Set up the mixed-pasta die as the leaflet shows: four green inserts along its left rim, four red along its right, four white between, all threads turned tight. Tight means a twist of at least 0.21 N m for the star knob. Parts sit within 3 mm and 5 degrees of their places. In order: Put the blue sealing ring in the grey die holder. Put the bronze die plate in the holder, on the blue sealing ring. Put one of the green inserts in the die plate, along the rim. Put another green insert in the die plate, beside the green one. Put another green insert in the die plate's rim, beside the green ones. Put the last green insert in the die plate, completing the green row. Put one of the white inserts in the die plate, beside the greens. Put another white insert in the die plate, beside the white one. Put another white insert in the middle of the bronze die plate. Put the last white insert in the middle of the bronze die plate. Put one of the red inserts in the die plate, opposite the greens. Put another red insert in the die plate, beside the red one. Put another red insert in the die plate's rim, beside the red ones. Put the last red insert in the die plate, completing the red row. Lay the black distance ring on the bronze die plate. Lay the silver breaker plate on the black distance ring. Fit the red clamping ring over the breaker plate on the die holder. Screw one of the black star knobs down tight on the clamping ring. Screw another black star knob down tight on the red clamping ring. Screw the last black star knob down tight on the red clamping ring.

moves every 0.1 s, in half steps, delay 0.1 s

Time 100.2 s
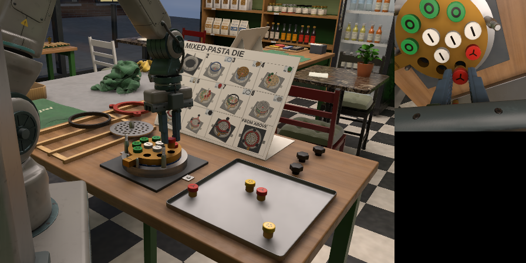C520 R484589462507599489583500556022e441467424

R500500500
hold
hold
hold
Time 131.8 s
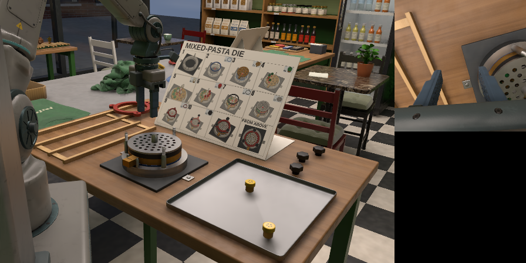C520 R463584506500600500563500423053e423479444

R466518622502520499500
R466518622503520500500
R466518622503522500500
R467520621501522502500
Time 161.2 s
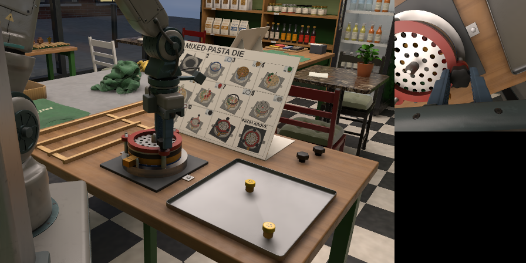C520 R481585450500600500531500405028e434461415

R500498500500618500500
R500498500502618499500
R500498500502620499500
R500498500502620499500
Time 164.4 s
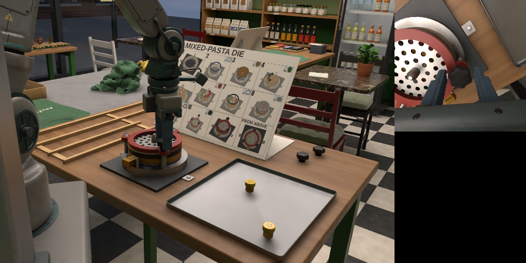C520 R480585450500600500559500419040e436461413

R500500500500382500500
R499500498500380500500
R500500500500380500500
R500500500500382500500
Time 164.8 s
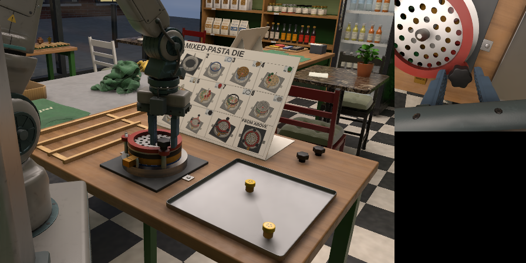C520 R480585450500600500600500495040e439461410

R500500500500382500500
R500500500500382500500
R500500500500382500500
R500500500500384500500
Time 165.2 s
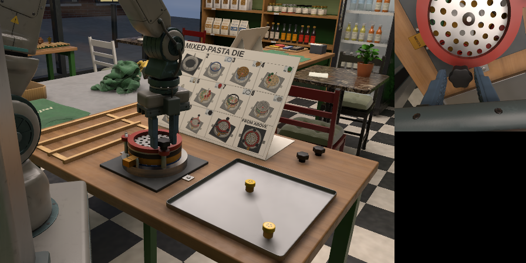C520 R480585450500600500566500575040e442460407

R500500500502396499500
R498500501502416499460
R500500500500452500500
R500500500500484500500
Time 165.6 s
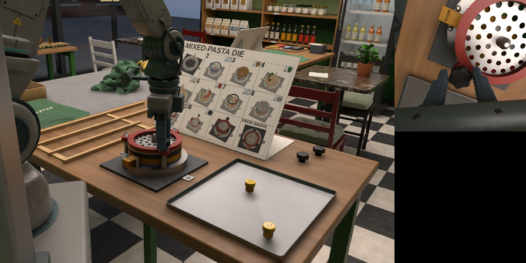C520 R480585450500600500502500600029e444460406

hold
R500500500500510500500
R500500500500550500500
R500500500500594500500
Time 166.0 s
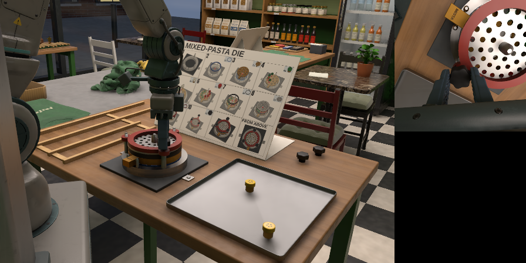C520 R480585450500600500507500600029e444460406

R500500500500616500500
R500500500500618500500
R499500498500618500500
R499500498500620500500
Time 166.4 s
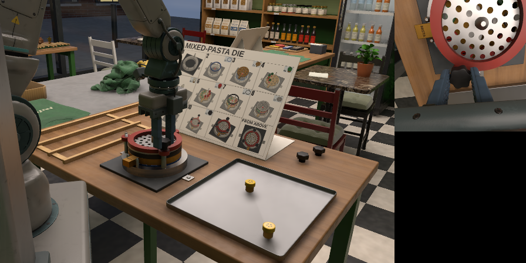C520 R480585450500600500579500561029e441460408

R499500498500620500500
R499500498500620500500
R499500498500618500500
R499500498501618502500
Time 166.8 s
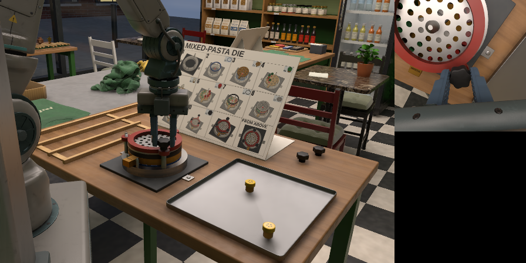C520 R481585450500600500597500475029e438461411

R499500498501620502500
R499500498500620500500
R499500498500618500500
R499500498501618502500
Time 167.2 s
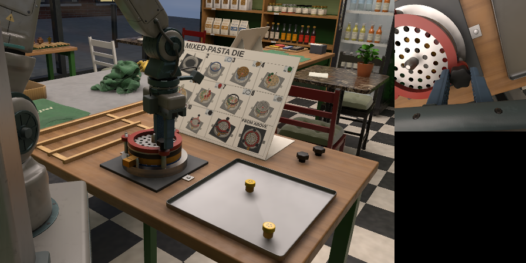C520 R481585450500600500541500409029e434461414

R499498498501620502500
R500498500500620500500
R500498500502618499500
R500498500502618499500
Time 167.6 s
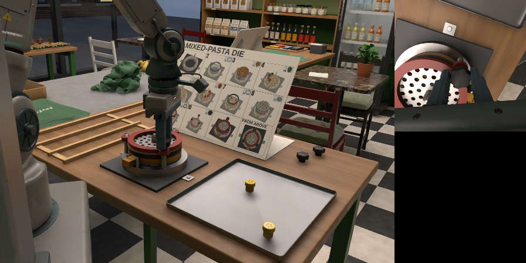C520 R480585450500600500455500411029e430463419

R500498500502620499500
R500498500502620499500
R500498500500618500500
R500498500500616500500
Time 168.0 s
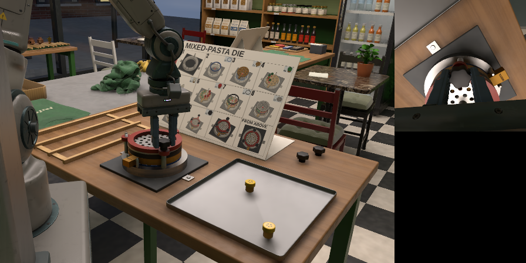C520 R480586450500600500402500480029e424465424

R501498502502602499500
R501498502502582499500e469518532
R501498502500548500500
hold
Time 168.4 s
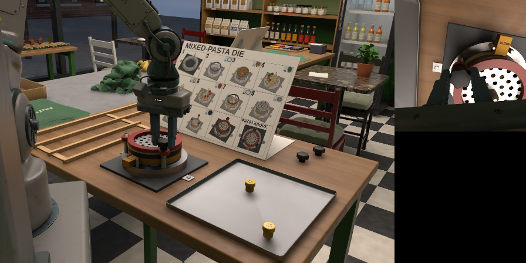C520 R480586450500600500412500547029e418469431

hold
hold
R501498502499498498511
hold
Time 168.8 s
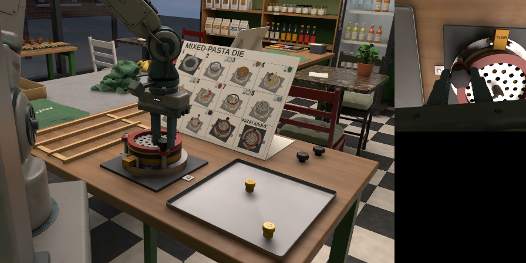C520 R480586450499600500414500550029e417469431

R500498500500500500500
hold
R500500497500472500500
R499502498500424500500
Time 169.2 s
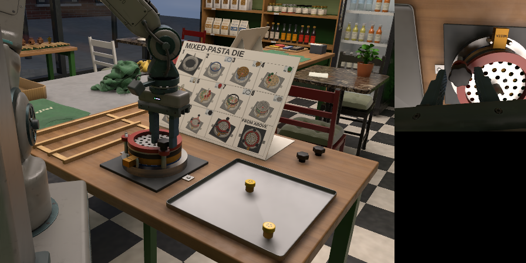C520 R480585450500600500412500548040e418468430

R499500498500392500500
R500500500500382500500
R500500500498382501500
R500500500497382500500
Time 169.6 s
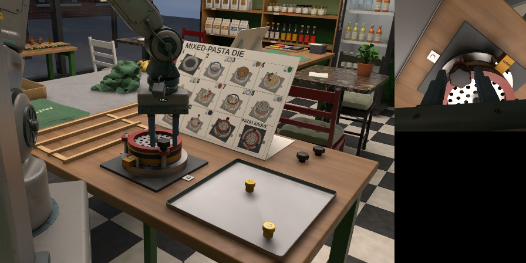C520 R480585450500600500404500471040e426464423

R500500500500382500500
R500500500500382500500
R500500500500380500500
R498500501500380500500
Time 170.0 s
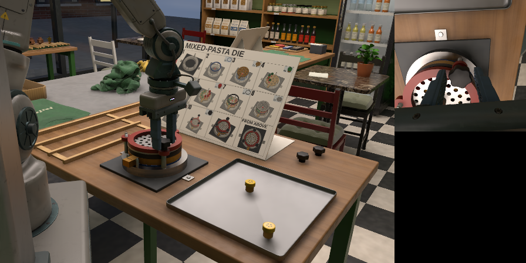C520 R480585450500600500462500407040e431462417

R499500498500382500500
R499500498498382501500
R500500500498382501500
R500500500500382500500
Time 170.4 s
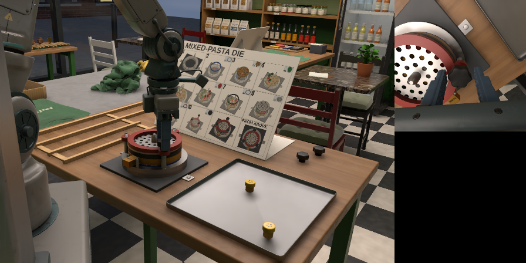C520 R480585450500600500549500413040e436461413

R500500500500382500500
R500500500500380500500
R500500500500380500500
R500500500500382500500
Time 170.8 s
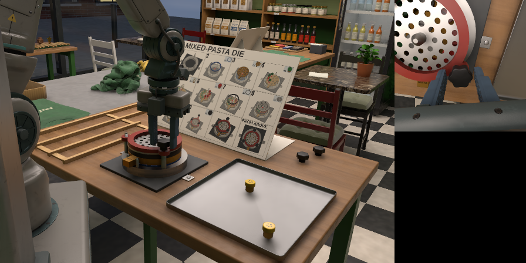C520 R480585450500600500599500484040e439461410

R500500500500382500500
R500500500500382500500
R500500500502382499500
R500500500502380499500
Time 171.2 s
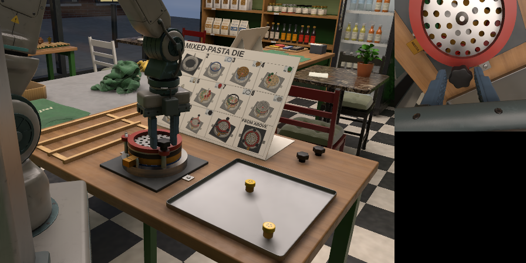C520 R480585450500600500574500567040e442460407

R500500500500390500500
R500500500500406500500
R500500500500434500460
R498500501500470500500
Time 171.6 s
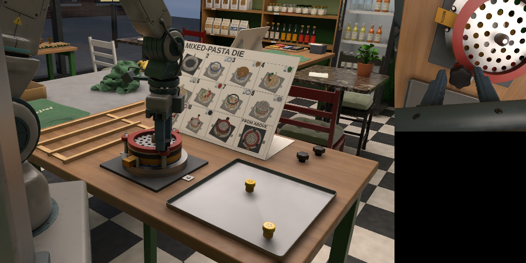C520 R480585450500600500507500600039e445460406

R500500500500492500500
hold
R500500500500528500500
R500500500500576500500
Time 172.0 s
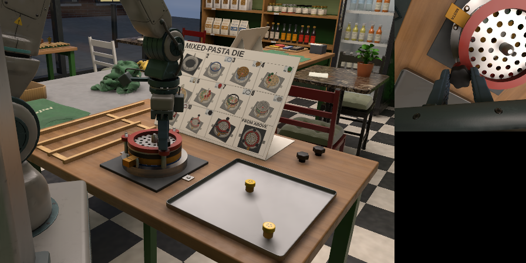C520 R481585450500600500502500600029e445460406

R500500500500608500500
R499500498500618500500
R499500498500618500500
R499500498500618500500
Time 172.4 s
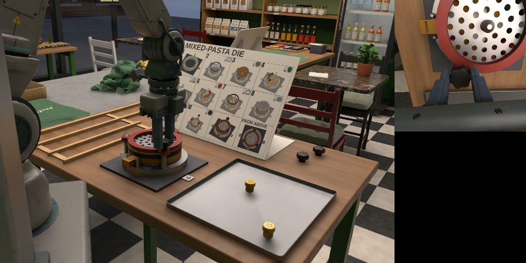C520 R481585450500600500572500569029e442460408

R499500498500620500500
R499500498500620500500
R499500498500618500500
R499500498500618500500
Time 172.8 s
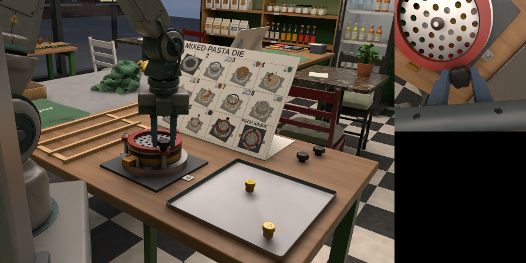C520 R481586450500600500599500486029e438461411

R499500498501620502500
R499500498501620502500
R499500498500620500500
R499498498500618500500
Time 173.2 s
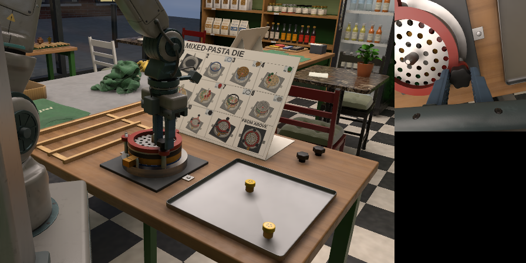C520 R480586450500600500551500414029e435461414

R500498500500618500500
R500498500501620502500
R500498500502620499500
R500498500502618499500
